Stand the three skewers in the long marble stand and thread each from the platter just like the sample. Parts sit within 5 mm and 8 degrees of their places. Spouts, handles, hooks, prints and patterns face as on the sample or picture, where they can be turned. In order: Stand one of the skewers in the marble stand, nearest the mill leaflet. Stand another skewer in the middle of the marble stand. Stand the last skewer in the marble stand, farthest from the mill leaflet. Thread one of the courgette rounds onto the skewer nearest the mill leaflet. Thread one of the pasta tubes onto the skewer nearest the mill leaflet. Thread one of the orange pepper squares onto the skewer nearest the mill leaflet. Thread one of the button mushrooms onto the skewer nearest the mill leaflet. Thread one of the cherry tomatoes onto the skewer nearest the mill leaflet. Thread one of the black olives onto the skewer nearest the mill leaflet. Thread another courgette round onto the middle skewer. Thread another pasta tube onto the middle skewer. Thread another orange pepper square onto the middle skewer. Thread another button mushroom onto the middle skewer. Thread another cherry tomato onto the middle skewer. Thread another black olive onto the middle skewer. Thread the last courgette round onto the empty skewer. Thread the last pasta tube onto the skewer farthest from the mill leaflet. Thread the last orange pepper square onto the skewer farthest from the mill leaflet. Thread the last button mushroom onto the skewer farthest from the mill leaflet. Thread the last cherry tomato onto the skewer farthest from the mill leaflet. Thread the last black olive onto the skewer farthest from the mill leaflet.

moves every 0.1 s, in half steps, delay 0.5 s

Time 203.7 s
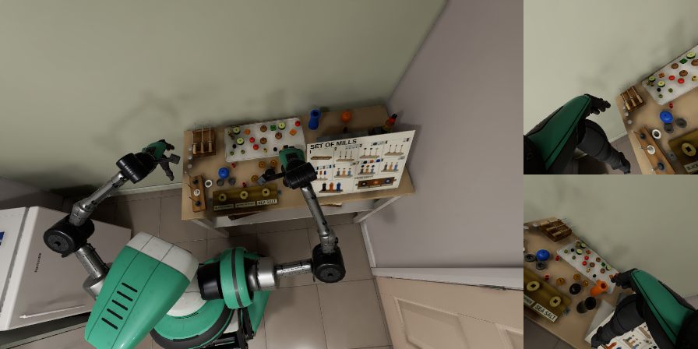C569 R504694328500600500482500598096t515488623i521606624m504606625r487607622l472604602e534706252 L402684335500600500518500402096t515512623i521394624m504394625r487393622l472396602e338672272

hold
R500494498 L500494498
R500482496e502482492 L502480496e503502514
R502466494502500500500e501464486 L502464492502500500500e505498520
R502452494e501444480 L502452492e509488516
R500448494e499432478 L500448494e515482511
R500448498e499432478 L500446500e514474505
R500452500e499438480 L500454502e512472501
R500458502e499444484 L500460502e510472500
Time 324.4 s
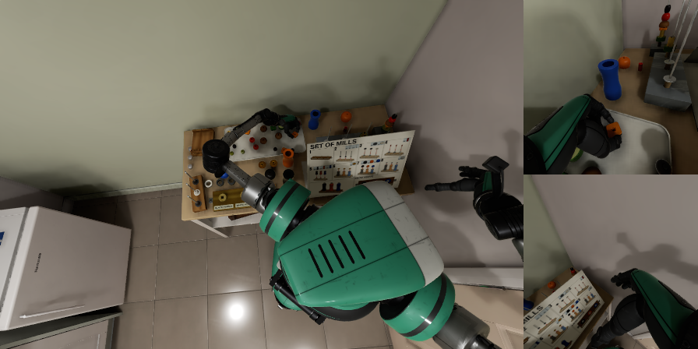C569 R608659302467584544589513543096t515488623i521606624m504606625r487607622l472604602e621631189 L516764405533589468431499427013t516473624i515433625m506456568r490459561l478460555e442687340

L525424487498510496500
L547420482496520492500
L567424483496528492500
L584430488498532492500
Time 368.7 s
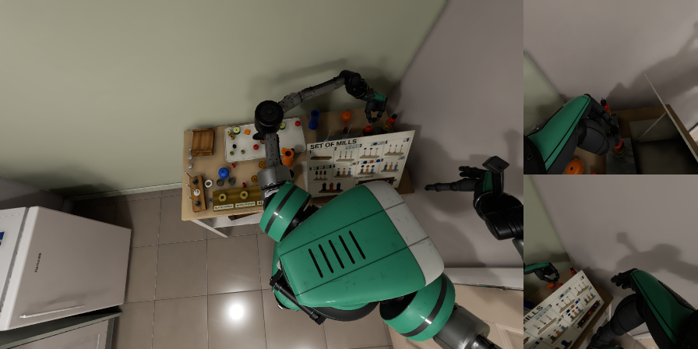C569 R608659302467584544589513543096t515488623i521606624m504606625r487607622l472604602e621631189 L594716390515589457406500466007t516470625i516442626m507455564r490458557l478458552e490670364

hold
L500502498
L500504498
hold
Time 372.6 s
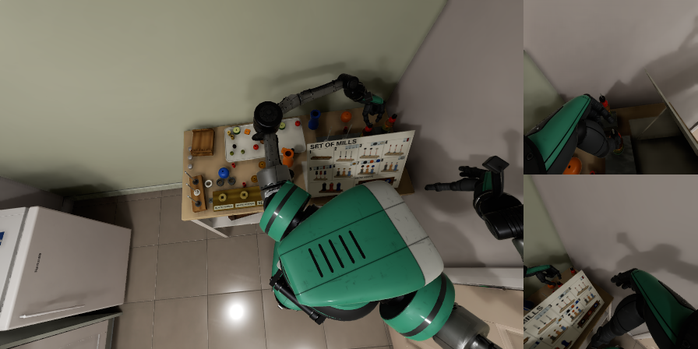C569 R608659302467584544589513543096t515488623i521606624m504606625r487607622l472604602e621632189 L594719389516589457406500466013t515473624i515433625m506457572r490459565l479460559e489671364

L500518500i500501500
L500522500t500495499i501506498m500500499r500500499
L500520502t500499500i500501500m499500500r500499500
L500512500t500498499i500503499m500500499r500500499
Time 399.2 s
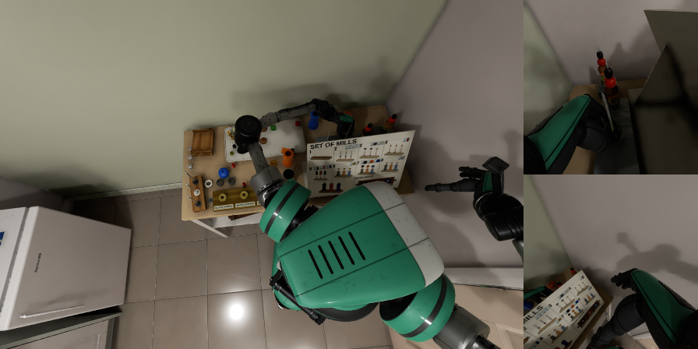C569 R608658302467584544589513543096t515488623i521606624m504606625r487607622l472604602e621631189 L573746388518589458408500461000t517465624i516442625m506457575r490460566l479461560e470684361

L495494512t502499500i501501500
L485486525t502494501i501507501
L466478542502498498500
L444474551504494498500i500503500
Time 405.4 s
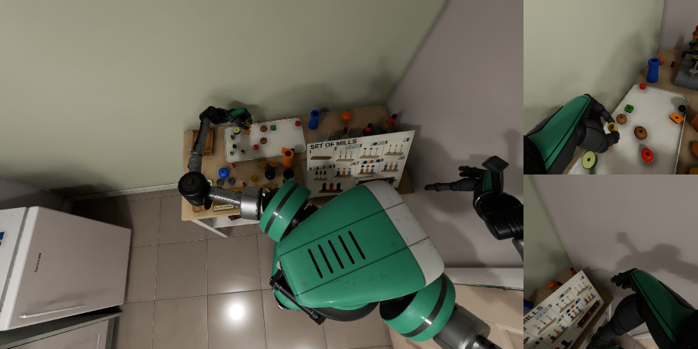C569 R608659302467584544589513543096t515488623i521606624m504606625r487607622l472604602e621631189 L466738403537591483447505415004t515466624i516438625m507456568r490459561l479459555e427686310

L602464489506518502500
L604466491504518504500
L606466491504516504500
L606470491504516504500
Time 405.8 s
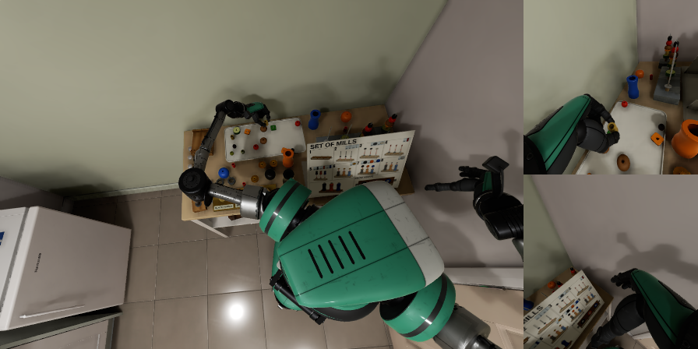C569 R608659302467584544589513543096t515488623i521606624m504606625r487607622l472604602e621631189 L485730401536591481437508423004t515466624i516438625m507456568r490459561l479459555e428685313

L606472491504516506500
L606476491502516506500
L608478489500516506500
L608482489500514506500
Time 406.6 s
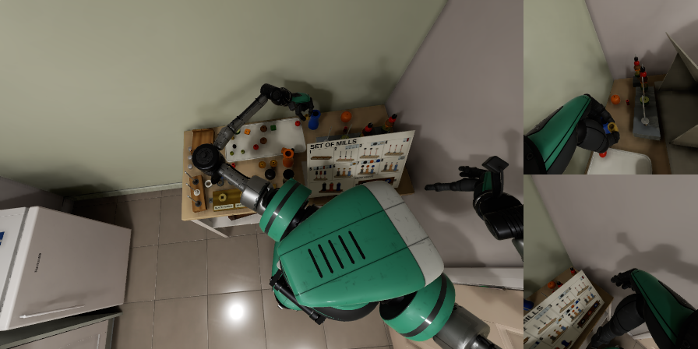C569 R608659302467584544590513543096t515488623i521606624m504606625r487607622l472604602e621631189 L529717398524595478419507442004t515466624i516438625m507456568r490459561l479459555e438683334

L593492484494514502500
L569494487496510500500
L544498492498506498500
L518498495
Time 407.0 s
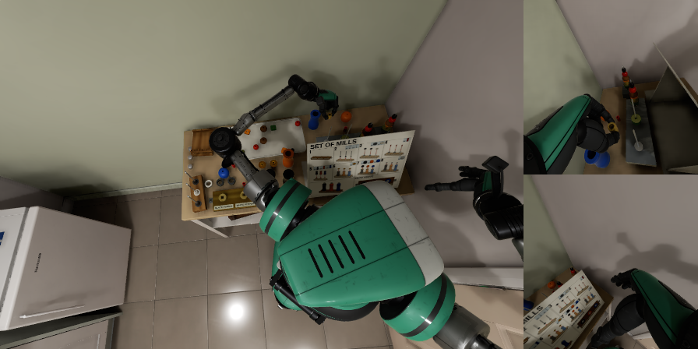C569 R608659302467584544590513543096t515488623i521606624m504606625r487607622l472604602e621631189 L552714395517595473412503452004t515466624i516438625m507456568r490459561l479459555e452683349

hold
L498500500500500500500
hold
L500500500
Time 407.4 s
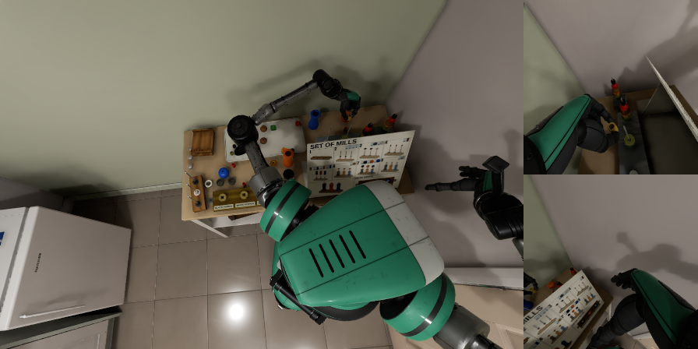C569 R608659302467584544589513543096t515488623i521606624m504606625r487607622l472604602e621632189 L570712392513594469408499460004t515466624i516438625m507456568r490459561l479459555e468681359

hold
hold
hold
L505504484t501494498i500506499m500500499r500500499l500500499
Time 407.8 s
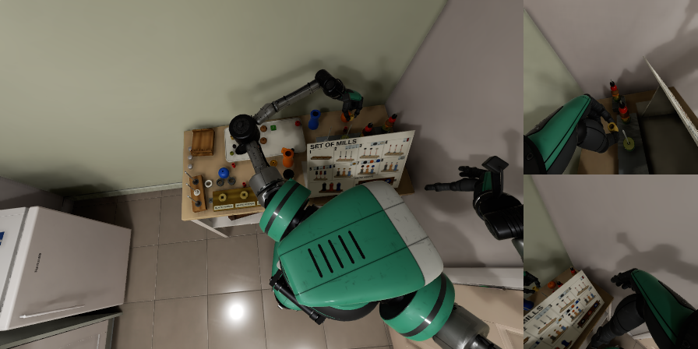C569 R608659302467584544589513543096t515488623i521606624m504606625r487607622l472604602e621632189 L571712392513594469408500460004t515466624i516438625m507456568r490459561l479459555e469681360

L511508471t501493498m500500498r500499498l500500498
L509512478
L504512490i501507498m500500498r500499498
L500518498
L500524500
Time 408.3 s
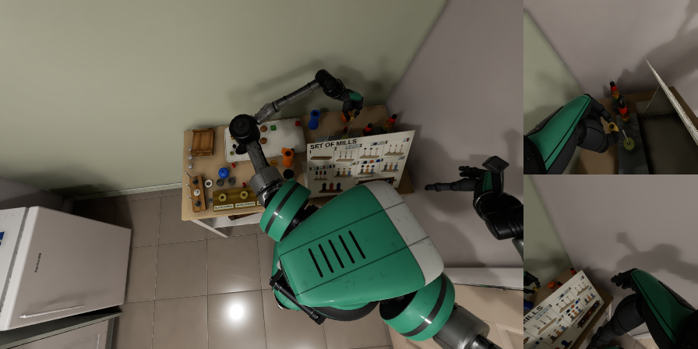C569 R608659302467584544589513543096t515488623i521606624m504606625r487607622l472604602e621632189 L571712392513594469408500460004t515466624i516438625m507456568r490459561l479459555e469681360

L500530500
L500538500
L500558500
L500580500
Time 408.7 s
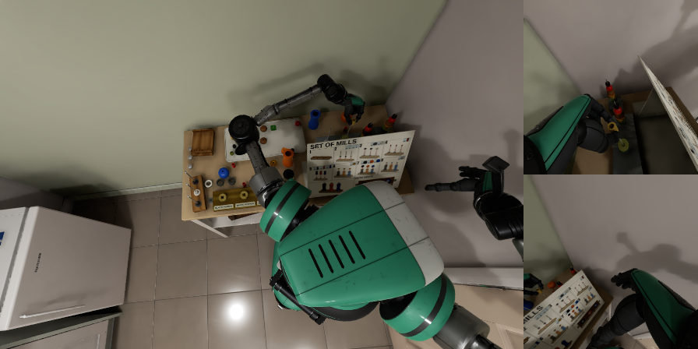C569 R608659302467584544589513543096t515488623i521606624m504606625r487607622l472604602e621632189 L572715387513594469408500460003t515465624i515438625m507456566r490458559l479459553e468682359

L498590500e498518498
L498588500500500500500e502516500
L500568500
L500546498
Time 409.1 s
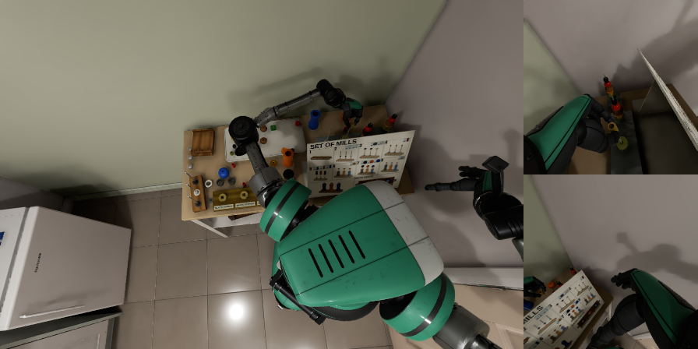C569 R608659302467584544589513543096t515488623i521606624m504606625r487607622l472604602e621632189 L572723388513594469408500460003t515465624i515438625m507456566r490458558l479459553e467684359

L500520500
L500506500
hold
hold
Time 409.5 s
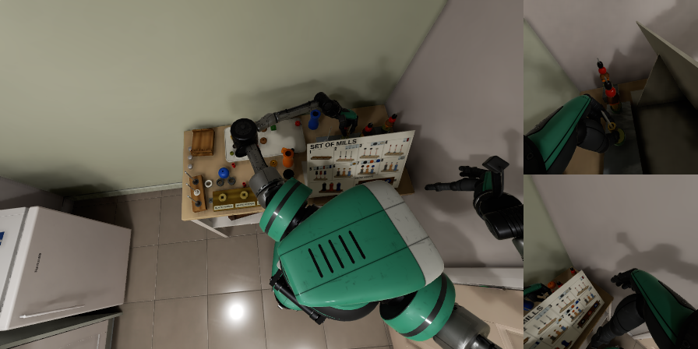C569 R608658302467584544589513543096t515488623i521606624m504606625r487607622l472604602e621631189 L572739388513594468408499461003t515465624i515438625m507456566r490458558l479459553e467687359

hold
L500500498t500497499i500503499
L500498498t499500500i500500501
Lt500501500i500499500
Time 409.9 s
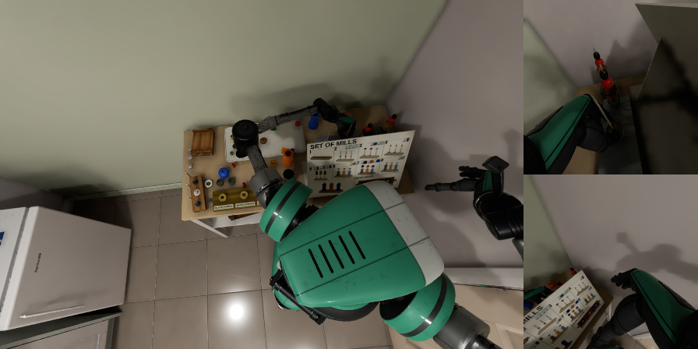C569 R608659302467584544589513543096t515488623i521606624m504606625r487607622l472604602e621631189 L572745388513594469408500461003t516465624i515438625m507456566r490458558l479459553e468689359

L498498502t500502500i500499500
L494494510t500502500i500498499
L489488523t500503500i500497500
L472482541496498502500t500509500i500492500m500500502r500500502l500500502
L450482554492494506500t500513500i500488500m500499504l500502503
L424486547494488506500t500511500i500492500m500501506r500503504
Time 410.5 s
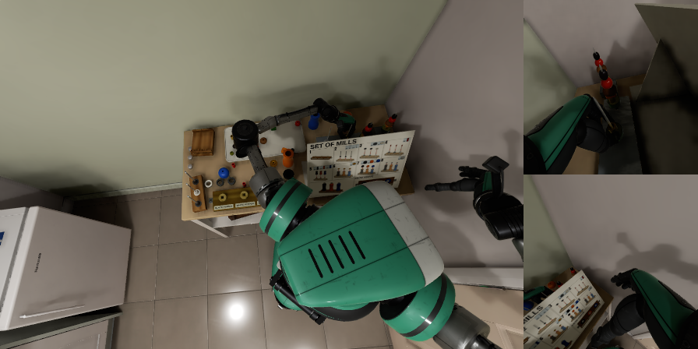C569 R608659302467584544589513543096t515488623i521606624m504606625r487607622l472604602e621631189 L572745387513594469408499461005t515467624i515437626m507456565r490458558l479459553e468689359

L403492528496484504500i500496500m499500505r500502504l501502503
L394492513498484502500m499501504r500501505l500500502
L392492505500482500500m500500503l500500502
L392494503502480500500t500501500
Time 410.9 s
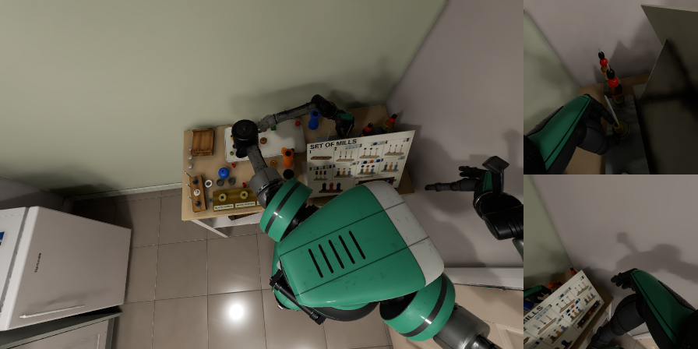C569 R608659302467584544589513543096t515488623i521606624m504606625r487607622l472604602e621631189 L569743392512594468408498460011t515471625i515433625m507456566r490458559l479459554e468689359

L392496501502480500500m500500501l500500501
L394498501502480498500l500499501
L394500503502480498500
L392502505502480498500e451492434
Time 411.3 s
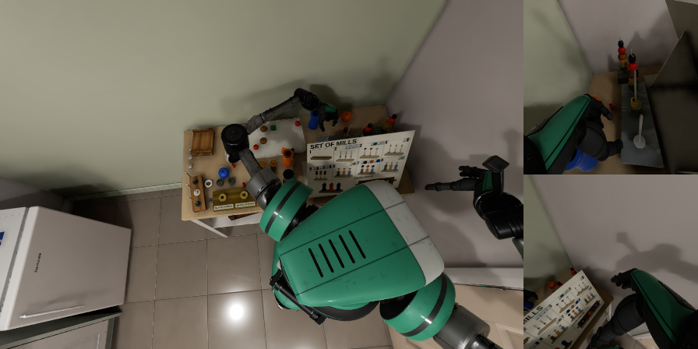C569 R608659302467584544589513543096t515488623i521606624m504606625r487607622l472604602e621631189 L547740399514593466414494450026t515481624i515425625m506456573r490460565l479462558e453687350

L392504505502478498500e459494434
L394508507502476498500e465496438
L394512509502476500500e471498441
L394514513502476500500
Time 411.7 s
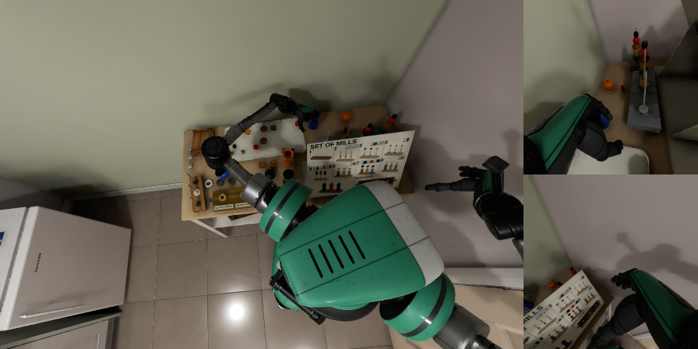C569 R608659302467584544589513543096t515488623i521606624m504606625r487607622l472604602e621631189 L527739399519593470421496438026t515482624i515425625m506456574r490460566l478461559e442684339

L395518515500476500500
L397520519500476500500
L399524523502474500500
L401528527502474500500
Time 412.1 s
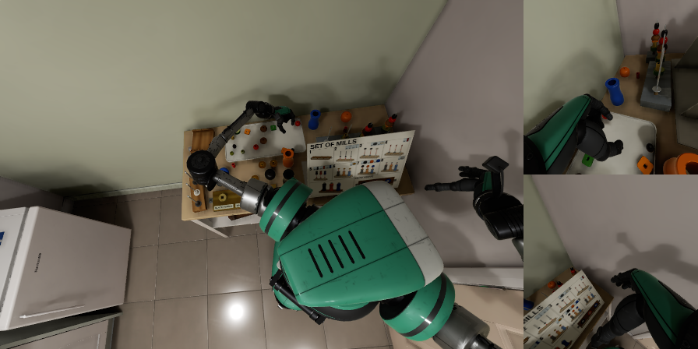C569 R608659302467584544589513543096t515488623i521606624m504606625r487607622l472604602e621631189 L505741400525594475433499426026t515482624i515425625m506456574r490460566l478461559e433682325

L403532528500474502500
L411536530500474502500
L425538527500478502500
L453534518500486502500
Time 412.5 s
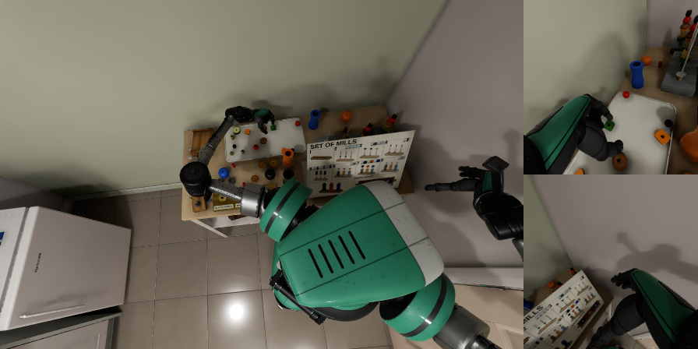C569 R608659302467584544589513543096t515488623i521606624m504606625r487607622l472604602e621631189 L482744404530594481447500415026t515482624i515425625m506456574r490460566l478461559e429682316

L478530509500492502500
L492518502
hold
hold
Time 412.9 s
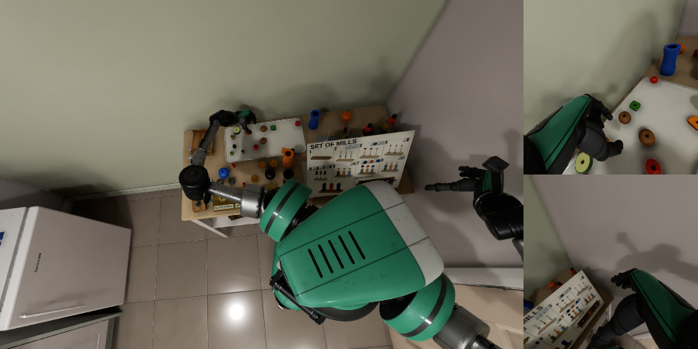C569 R608659302467584544589513543096t515488623i521606624m504606625r487607622l472604602e621631189 L460752410533594488466500406026t515482624i515425625m506456574r490460566l478461559e429684315

hold
hold
hold
hold
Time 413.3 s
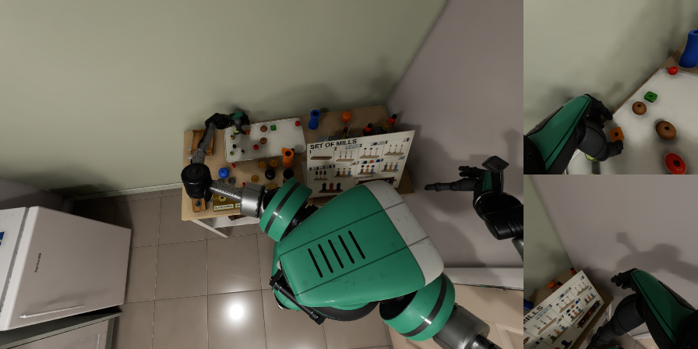C569 R608659302467584544589513543096t515488623i521606624m504606625r487607622l472604602e621631189 L455757412533594490471500404026t515482624i515425625m506456574r490460566l478461559e429684316

L498518500495500488500t500495500i500505500
L498536500491500476500
L498536502493502480500t500498500i500501500
L498526502498500490500t500495499i500504499m500500498r500500498l501500499
L498512500500500496500t500499500i500502500m500500501r499500500l501500500
L500504498t499495499i500505499m500500498r500500499l500500499
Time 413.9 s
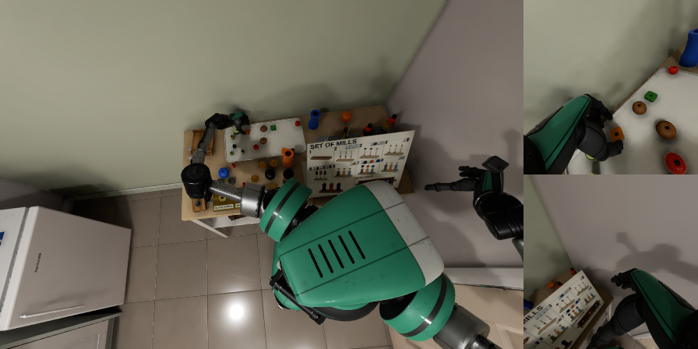C569 R608659302467584544589513543096t515488623i521606624m504606625r487607622l472604602e621631189 L455757412533594490471500404026t515482624i515425625m506456574r490460566l478461559e429684316

Lm500500497r500500498l500500498
Lr500500497
Lt499501501i500497501m500500502r500500502l500500501
Lt498502501i499497501m500500502r500500502
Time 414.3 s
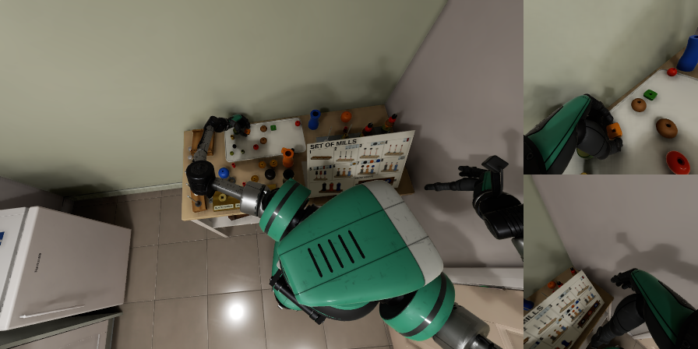C569 R608659302467584544589513543096t515488623i521606624m504606625r487607622l472604602e621631189 L455764412545588486471500404019t516477624i516430625m506457573r490460565l479461559e431689320

Lt498503501m500500502r500500502
Lt498500500i499500500m500500502r500500501
Lt499495500i500504500
hold
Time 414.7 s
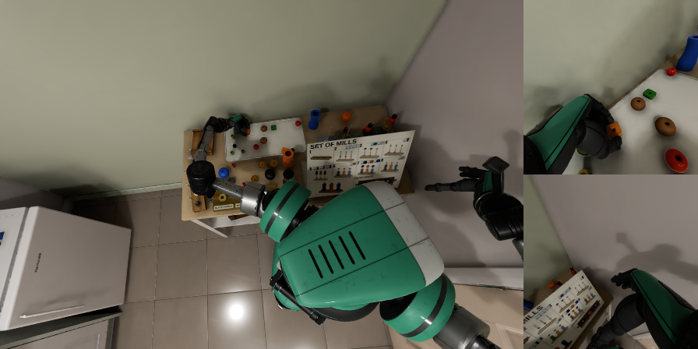C569 R608659302467584544589513543096t515488623i521606624m504606625r487607622l472604602e621631189 L455764412545588486470500405015t516475624i516432625m506457571r490460563l479461557e431689320

Li500504500
Lt499499500i500501500
Lt499495499i500504499m500500498r500500499l501500499
Lm500500497r500500497l501500498
Lt499494499i500505499m500500497l501500497
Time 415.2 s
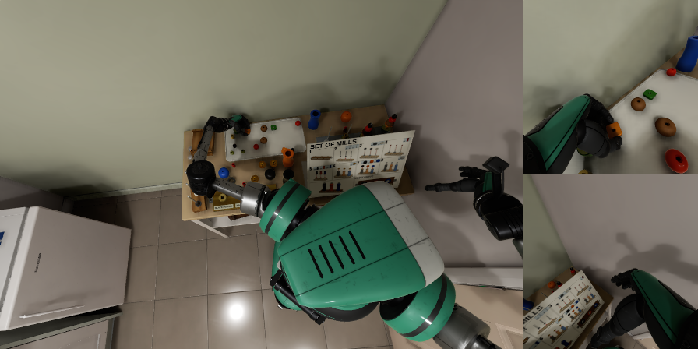C569 R608659302467584544589513543096t515488623i521606624m504606625r487607622l472604602e621631189 L455764412545588486470500405014t516474625i515432625m506457574r490460566l478461559e431689320

L500502500m500500497r500500497
L500492500
L500478500m500500497r500499498l500499498
L516456495502504500500
L538438490504510498500
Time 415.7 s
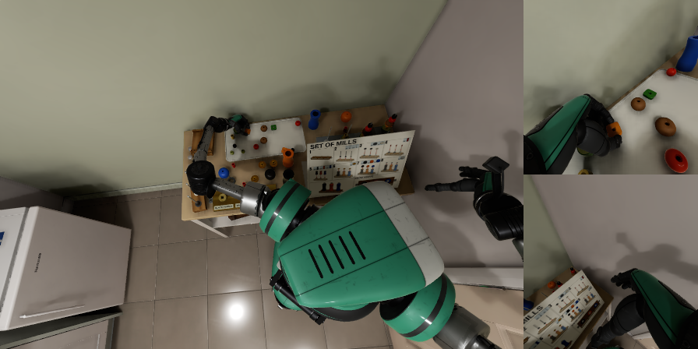C569 R608659302467584544589513543096t515488623i521606624m504606625r487607622l472604602e621631189 L455764412545588486470500405013t517473625i515433625m506457572r490460564l479461558e431689320

L565436485506520496500t500497499i500502500m500499500
L587446482508526496500t500501501i500498501m500500506r500501505l500501505
L597454484508528498500t499498501i500502501
L601458485508530498500t499498501i500503501l500501504
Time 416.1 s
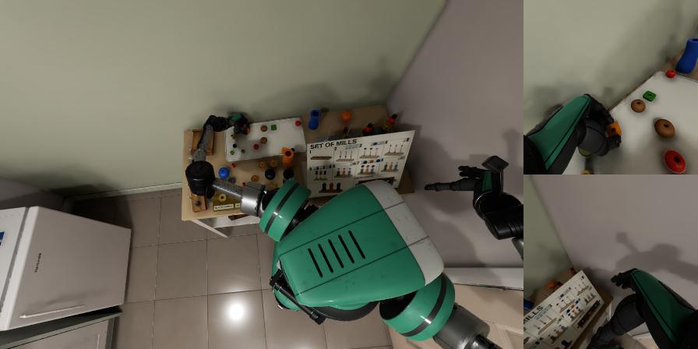C569 R608659302467584544589513543096t515488623i521606624m504606625r487607622l472604602e621631189 L455761412544588486470500405009t515470624i515436625m506457569r490460561l479460555e430688320

L604458487506530500500t500495500i501505500
L594460490506526502500t500494500i501506500
L556476493504516500500t500494500i501506500
Lt500495500i500506500
